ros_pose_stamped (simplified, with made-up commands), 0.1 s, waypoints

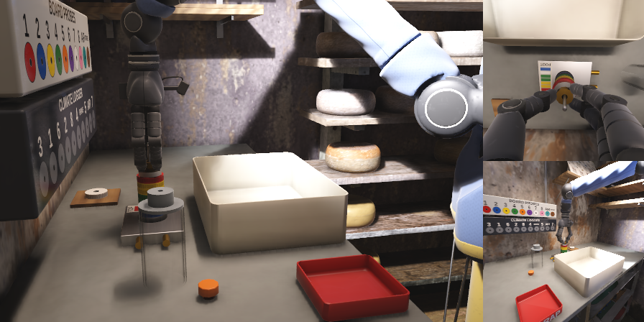R 525 -731 1011, -1 -1 -100, 76 65 -1, 20, tips 0 -22 177, 15 20 178, -15 21 178. Base. Camera 1162 -108 1222, -82 -52 -24, -53 85 -1
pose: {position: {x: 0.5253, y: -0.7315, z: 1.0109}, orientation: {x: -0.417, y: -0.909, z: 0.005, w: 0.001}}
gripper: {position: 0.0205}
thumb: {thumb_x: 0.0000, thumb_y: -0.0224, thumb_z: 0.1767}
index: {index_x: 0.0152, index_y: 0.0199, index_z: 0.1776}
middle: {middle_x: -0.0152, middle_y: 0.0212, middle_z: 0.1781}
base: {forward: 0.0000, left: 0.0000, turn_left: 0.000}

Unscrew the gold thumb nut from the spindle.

pose: {position: {x: 0.5267, y: -0.7311, z: 1.0112}, orientation: {x: -0.201, y: -0.979, z: 0.004, w: 0.001}}
gripper: {position: 0.0056}
thumb: {thumb_x: 0.0000, thumb_y: -0.0104, thumb_z: 0.1727}
index: {index_x: 0.0152, index_y: 0.0136, index_z: 0.1756}
middle: {middle_x: -0.0152, middle_y: 0.0124, middle_z: 0.1754}
